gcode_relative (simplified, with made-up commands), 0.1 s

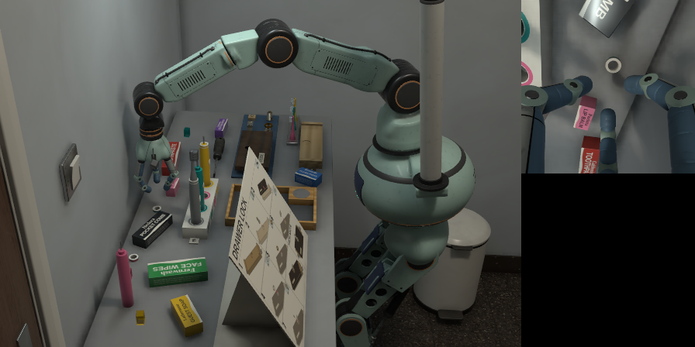R 623 177 83, -2 0 -100, 96 -27 -1, 38, tips 0 -27 146, 24 14 147, -23 13 146. Base. Camera 226 1716 1099, 6 -84 -53, -100 -8 0

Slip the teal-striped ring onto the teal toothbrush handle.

G91 G1 X1.3 Y1.5 Z-3.3 A0.0 B0.0 C0.0 S37.8
